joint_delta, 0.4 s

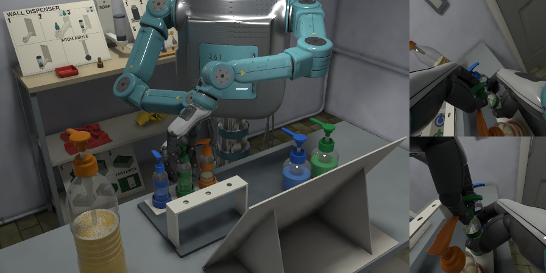R joints 51 15 -67 95 -10 -84 142, 599 -41 79, 64 45 -62, 54 -84 -4, 36, tips 15 21 124, 24 71 125, 6 73 125. L joints 90 10 -86 70 67 -56 27, 602 -38 137, 0 0 -100, -79 61 0, 14, tips 15 -31 124, 22 -60 125, 6 -60 125. Torso joints 312. Base. Camera 1510 220 707, -86 -19 -48, -21 98 -2

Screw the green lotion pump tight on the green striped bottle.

R500500500500500500500505t500498500i500502500m500502500 L520413463487333296979486t502472488i498516493m499514493 B500500500
